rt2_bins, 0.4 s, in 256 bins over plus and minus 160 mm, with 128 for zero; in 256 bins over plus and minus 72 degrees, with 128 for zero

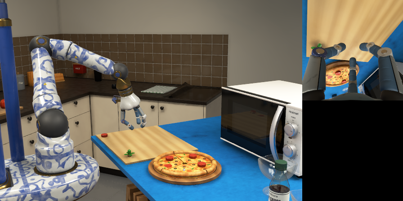R 439 105 119, 31 3 -95, 95 -9 30, 38, tips 0 -27 147, 23 13 147, -23 14 146. Base. Camera -159 -1321 579, 41 88 -22, 90 -43 -2

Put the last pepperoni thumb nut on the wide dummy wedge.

0 99 211 120 113 143 207 188 128 128 128 128 128 128 128 128 128 128 128 128
